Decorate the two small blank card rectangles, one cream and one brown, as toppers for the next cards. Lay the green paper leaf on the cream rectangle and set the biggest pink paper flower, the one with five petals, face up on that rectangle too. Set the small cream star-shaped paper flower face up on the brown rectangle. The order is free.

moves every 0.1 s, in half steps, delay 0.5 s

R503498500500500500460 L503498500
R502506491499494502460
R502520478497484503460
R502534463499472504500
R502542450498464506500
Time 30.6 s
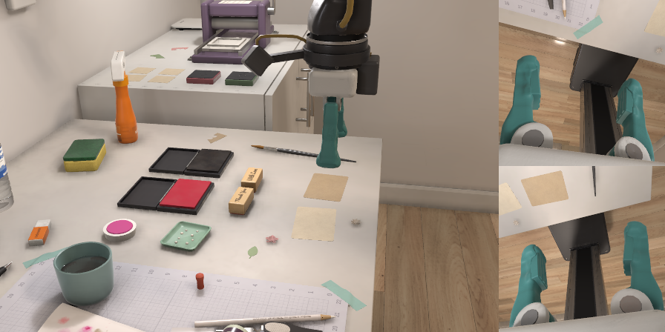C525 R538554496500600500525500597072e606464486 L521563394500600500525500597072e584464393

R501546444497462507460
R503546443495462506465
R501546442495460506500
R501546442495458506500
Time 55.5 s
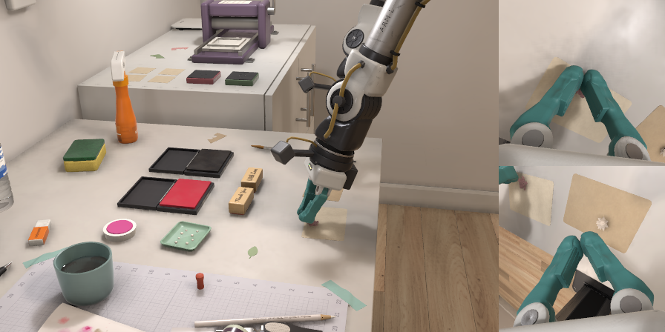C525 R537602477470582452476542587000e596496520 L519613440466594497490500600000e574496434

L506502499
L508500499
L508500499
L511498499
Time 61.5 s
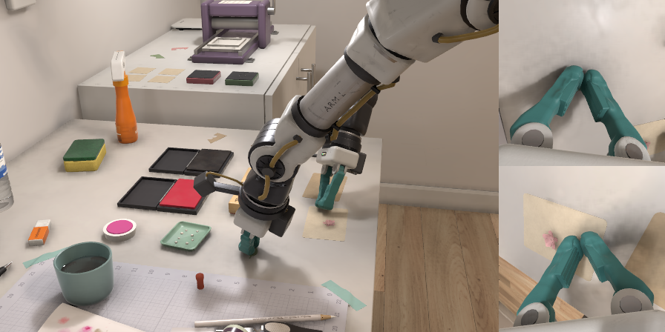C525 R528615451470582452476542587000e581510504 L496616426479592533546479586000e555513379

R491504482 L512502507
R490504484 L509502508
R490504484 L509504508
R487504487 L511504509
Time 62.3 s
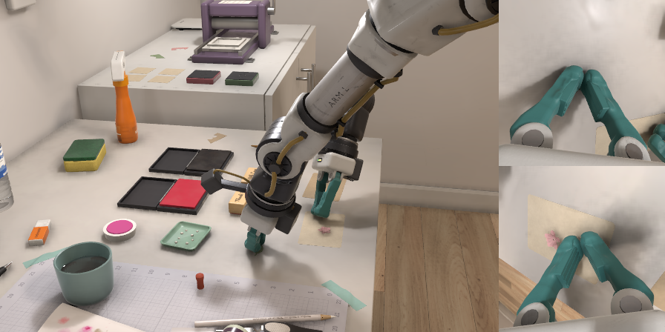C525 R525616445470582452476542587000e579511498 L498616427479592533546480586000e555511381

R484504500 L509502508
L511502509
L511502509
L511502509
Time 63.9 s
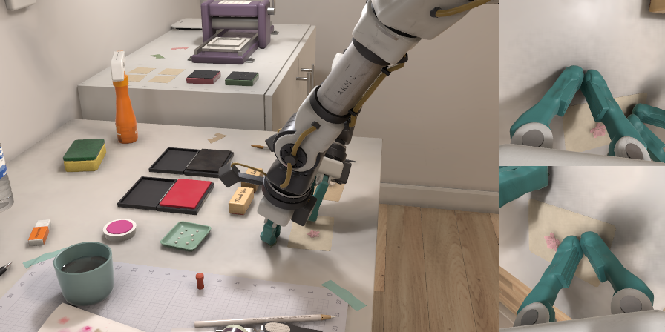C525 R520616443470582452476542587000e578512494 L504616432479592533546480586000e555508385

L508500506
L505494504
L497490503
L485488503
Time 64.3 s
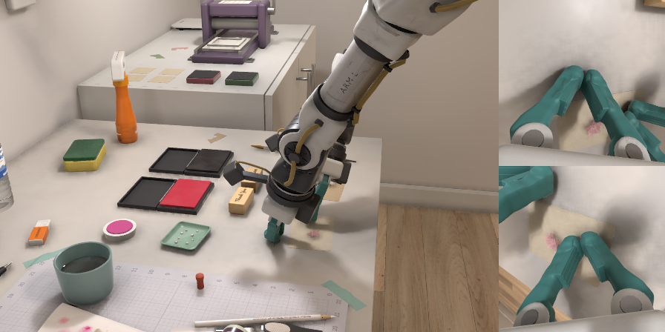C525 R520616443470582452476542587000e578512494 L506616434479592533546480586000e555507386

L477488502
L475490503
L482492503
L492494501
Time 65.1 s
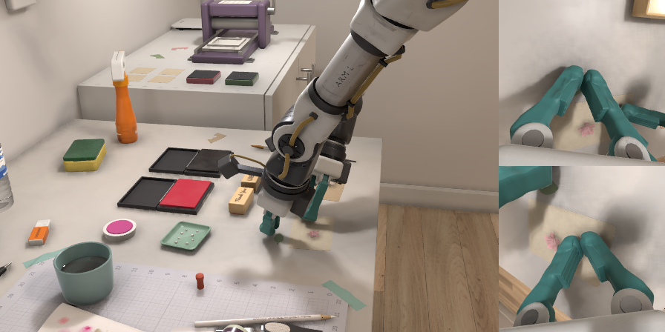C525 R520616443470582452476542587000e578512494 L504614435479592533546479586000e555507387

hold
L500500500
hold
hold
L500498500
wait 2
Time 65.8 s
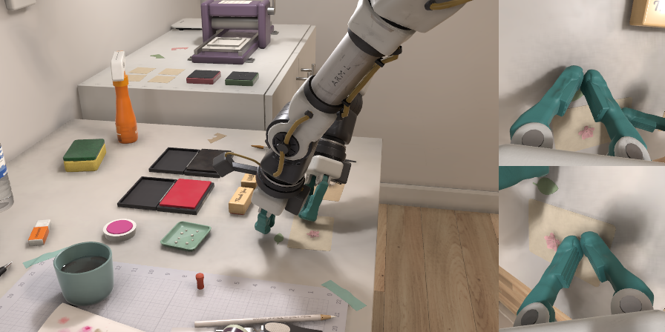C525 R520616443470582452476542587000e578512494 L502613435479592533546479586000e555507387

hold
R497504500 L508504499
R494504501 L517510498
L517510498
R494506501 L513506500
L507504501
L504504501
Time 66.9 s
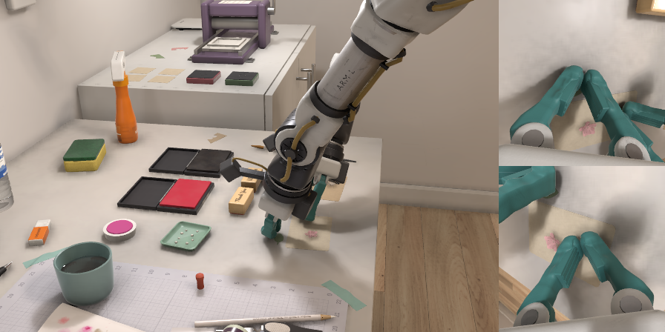C525 R519616443470582452476542587000e578512494 L505615435479592533546479586000e555507387

R485504503
R483504505
R482504503
R485504503 L500502500
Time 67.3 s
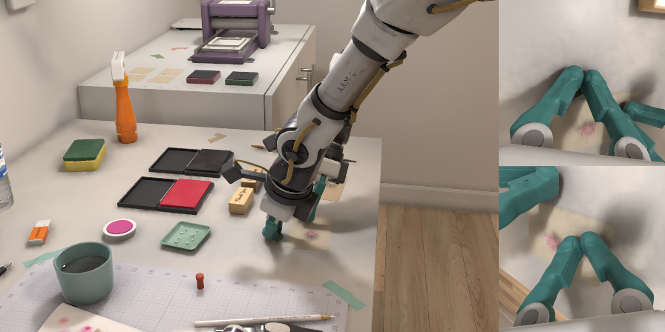C525 R519616443470582452476542587000e578512493 L505616435479592533546479586000e555508387

R489504501
hold
hold
hold
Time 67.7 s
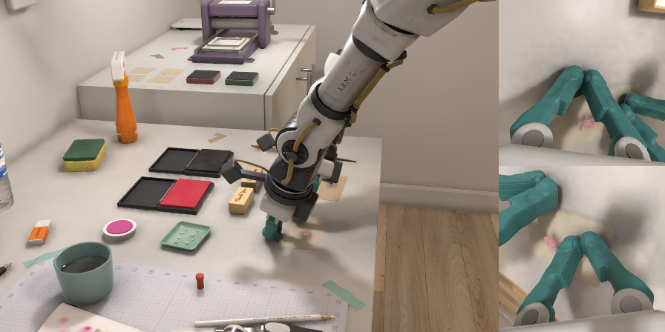C525 R516615444470582452476542587000e577513492 L505616435479592533546479586000e555508387

hold
hold
hold
hold
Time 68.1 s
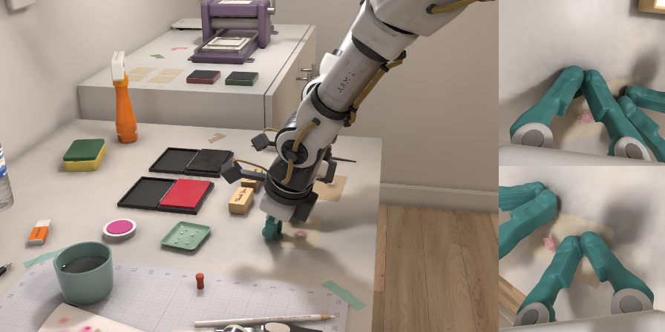C525 R514616444470582452476542587000e577514491 L505616435479592533546479586000e555508387

L501498498
L501496498
L500496500491500505500
L496498502478500511500
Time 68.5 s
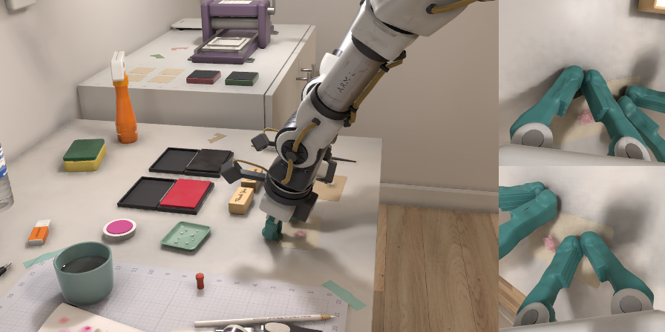C525 R514616444470582452476542587000e577514491 L505616435479592533546479586000e555508387

L495500503473500514500
L493498502476500514500
L494496501484500510500
hold
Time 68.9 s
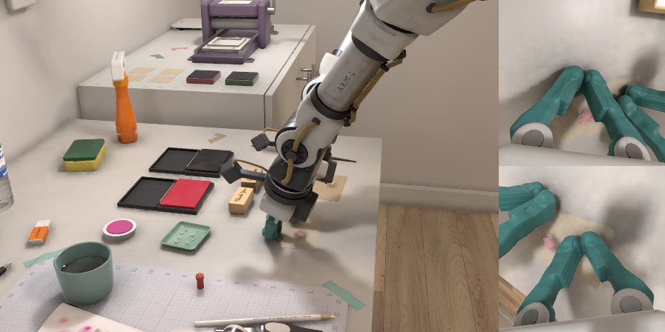C525 R514616444470582452476542587000e577514491 L505616435479592533546480586000e555507387

hold
hold
hold
hold
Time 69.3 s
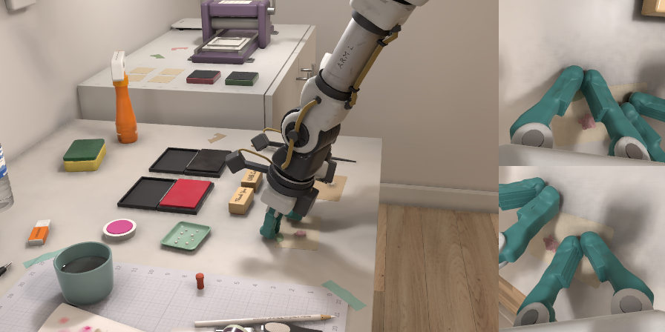C525 R514616444470582452476542587000e577514491 L504616435471594518548498588000e557502403

hold
hold
hold
hold
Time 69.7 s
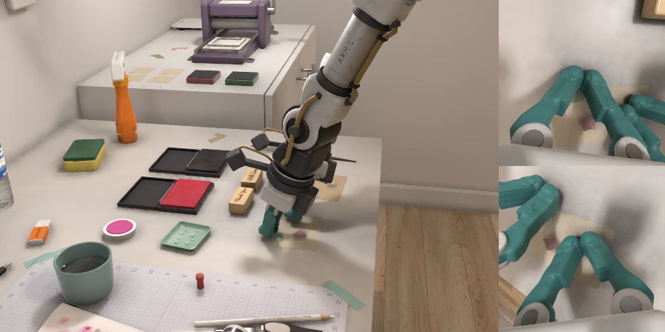C525 R514616444470582452476542587000e577514491 L504616435470594517548500588000e558502406

hold
hold
hold
L501500498
L504502498
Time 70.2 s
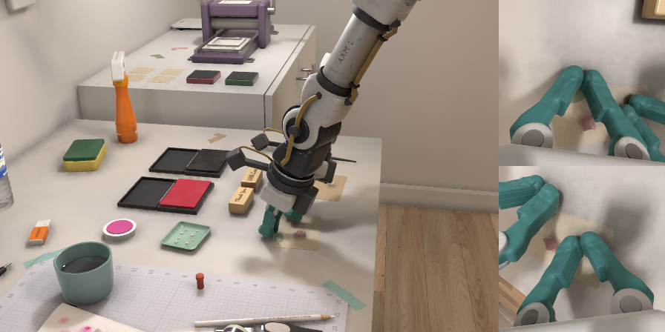C525 R514616444470582452476542587000e577514491 L504616435470594517548500588000e558502406

L504502498
L504502498
L504500498
L507500498
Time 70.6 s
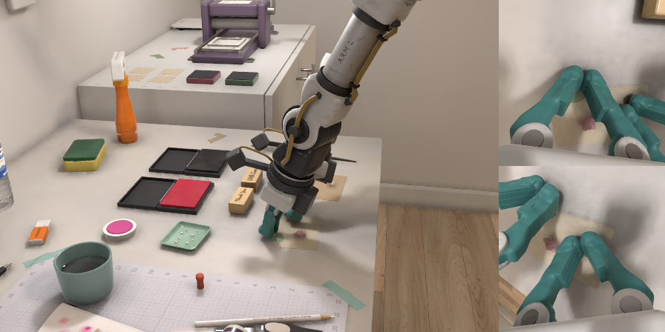C525 R514616444470582452476542587000e577514491 L504616435470594517548500588000e558502406

L507500498
L508500496
L508500496
L508500496
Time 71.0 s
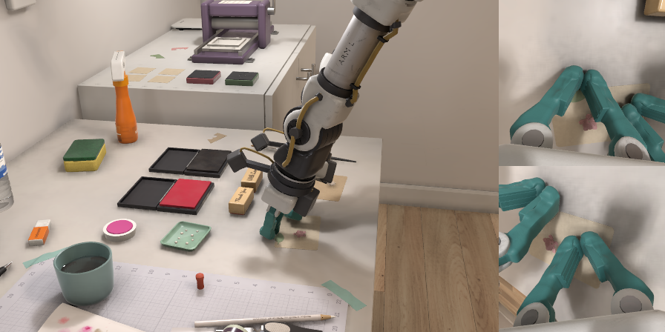C525 R514616444470582452476542587000e577514491 L504616435470594517548500588000e558502406

L507500498
L508500496
L508500496
hold
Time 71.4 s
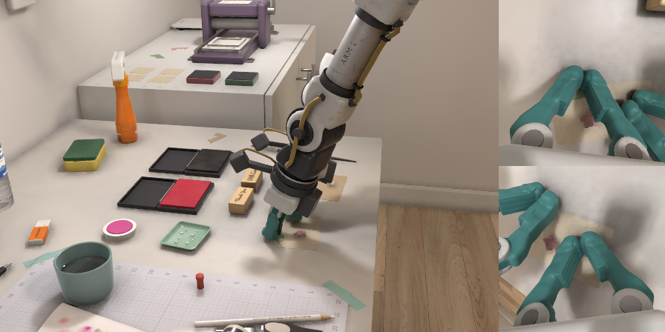C525 R514616444470582452476542587000e577514491 L505616434470594517547500588000e558501406

L503496500
L499492502
L493482505
L491476505
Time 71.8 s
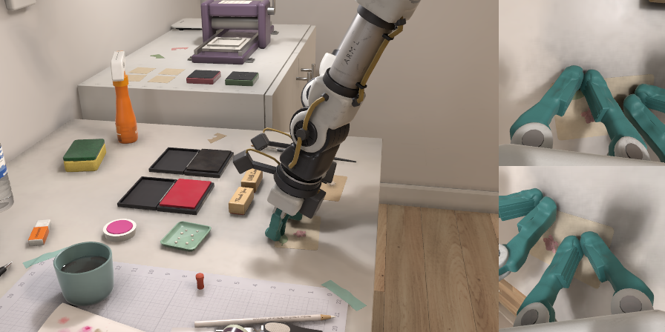C525 R514616444470582452476542587000e577514491 L506616434470594517548500588000e558500407

L495480503
hold
L500498500
hold
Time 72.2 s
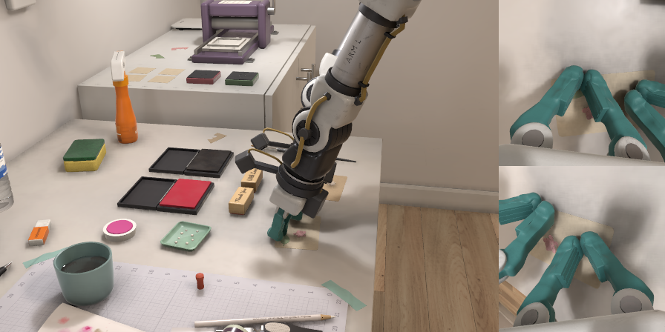C525 R514616444470582452476542587000e577514491 L507616434470594516548500588000e558500407

hold
L500498500
hold
hold
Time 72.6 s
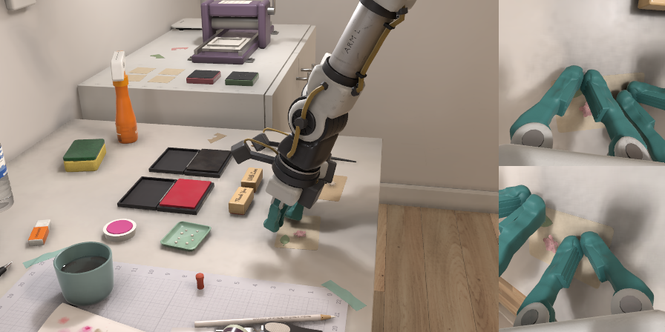C525 R514616444470582452476542587000e577514491 L506613434470594517548500588000e559498406

hold
hold
hold
hold
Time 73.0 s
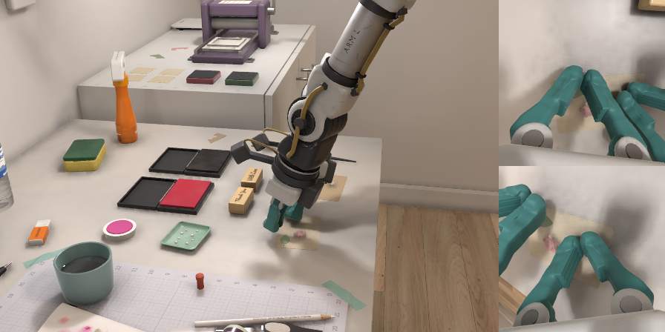C525 R514616444470582452476542587000e577514491 L505613434470594517548500588000e559498406

hold
hold
R503496500 L503482493498498499500
R503486503500500500540 L505466484498496499540
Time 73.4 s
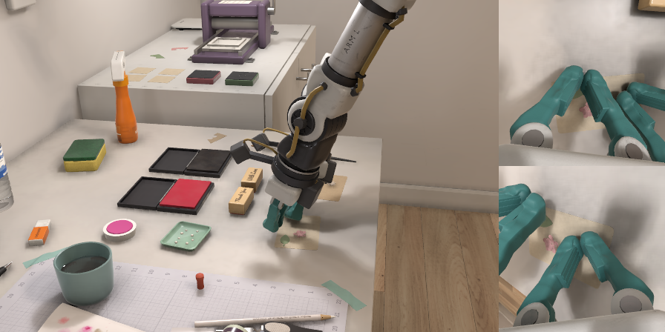C525 R514616444470582452476542587000e577514491 L505613434470594517548500588000e559498406

R511466512506504499540 L511456468498496499540
R523450526511508499540 L516458451500496497540
R541448548515510497540 L521464440500494497540
R554454567519512495540 L520472437500494497540
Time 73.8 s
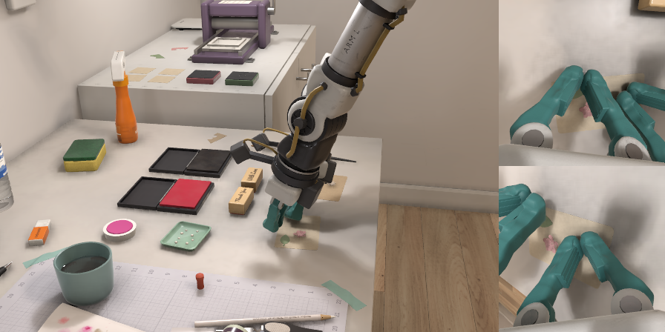C525 R514615444470582452476542587000e577514491 L505612434470594516547500588000e559498406

R563462582521514494518 L520476434498494496526
R564468586521516494500 L520478434498494496500
R567472585521514494500 L520480434500494497500
R569474587522514492500 L520482431498492499500
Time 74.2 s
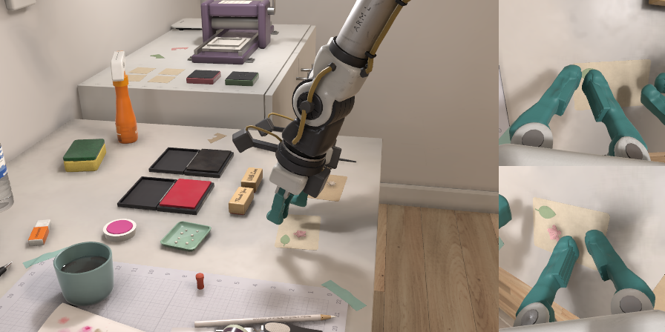C525 R517609447469585457479538590018e578506491 L507604427471594515545500590011e561490401

R569476587522514492500 L520482431497492497500
R569476587522514495500 L520482431498494496500
R569476587522514495500 L520480434500494497500
R567474583521514494500 L520480437500494497500e523488446
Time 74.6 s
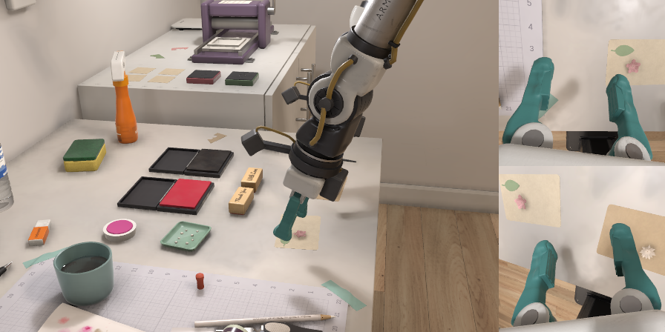C525 R529602463468591472489526596049e584490493 L511600413472595513541500591049e564484392

R555476568518512494500 L516480446e522490456
R541482551514510496500 L512486460498496499500e518492468
R523490529 L506490479e509496486
R511496512
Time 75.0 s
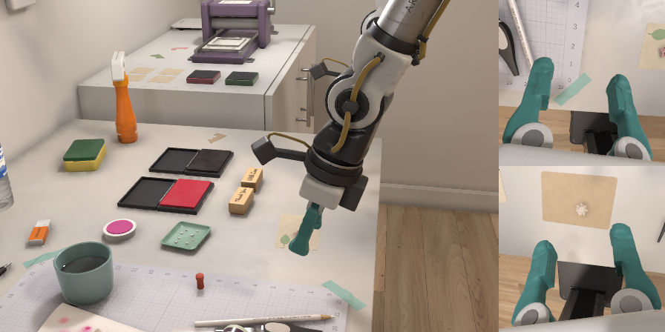C525 R542597481469595489499512599049e592479492 L515596399473596511536500593049e568480383

hold
hold
hold
hold
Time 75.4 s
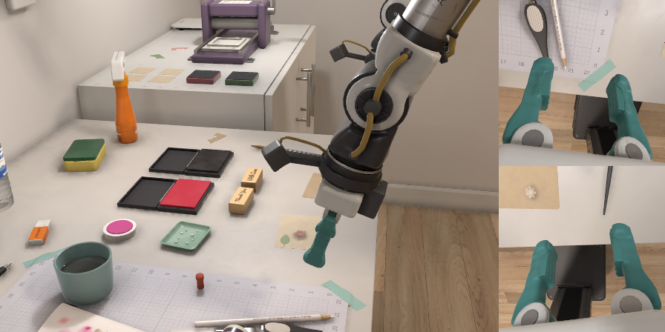C525 R552593493472596501507501600049e598472489 L518593389473596509533500594049e572477374

hold
hold
hold
hold
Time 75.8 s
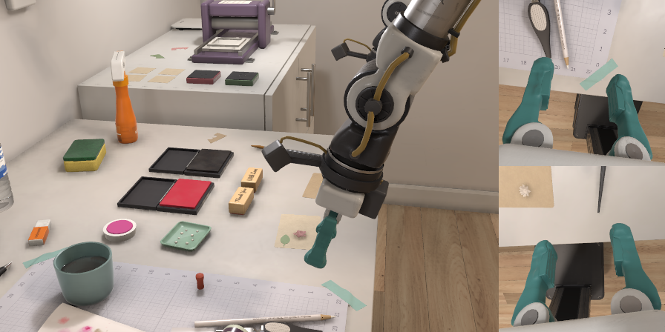C525 R552593494472596502507500600049e598471489 L518593389474596509533500594049e573477374

hold
hold
hold
hold
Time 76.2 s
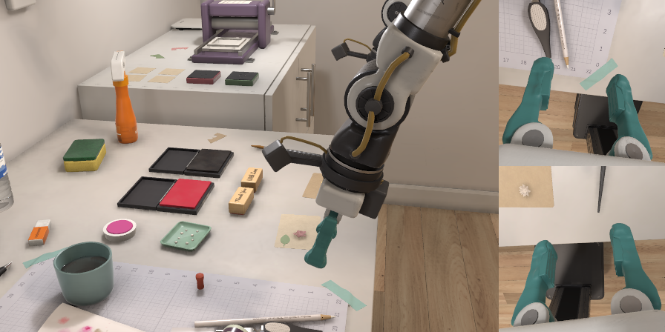C525 R552593493472596502507500600049e598471489 L518593389474596509533500594049e573477374

hold
hold
hold
hold
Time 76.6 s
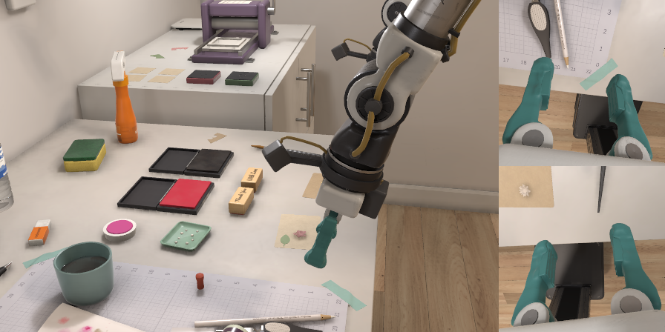C525 R552593493472596502507500600049e598471489 L518593389474596509533500594049e573477374

done
